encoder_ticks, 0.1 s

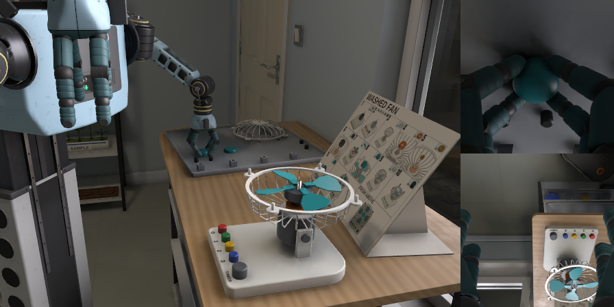R joints -15 111 46 121 -57 103 101, 342 -290 371, 0 0 -100, -57 82 0, 112, tips 19 -66 131, 19 66 131, -19 66 131, -19 -66 131. L joints 80 133 -120 128 -110 57 38, 151 484 21, 0 0 -100, 78 63 0, 16, tips 19 15 130, 19 -17 130, -19 -17 131, -19 15 130. Torso joints 734. Base. Camera 673 -687 483, -32 88 -34, 94 34 1
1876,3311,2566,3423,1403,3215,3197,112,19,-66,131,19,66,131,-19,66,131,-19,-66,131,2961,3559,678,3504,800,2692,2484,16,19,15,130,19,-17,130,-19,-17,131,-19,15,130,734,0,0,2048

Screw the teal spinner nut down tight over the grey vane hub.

1876,3310,2566,3423,1403,3215,3196,112,19,-66,131,19,66,131,-19,66,131,-19,-66,131,2957,3565,728,3526,828,2733,2493,1,19,3,126,19,-2,123,-19,1,123,-19,-3,123,734,0,0,2048
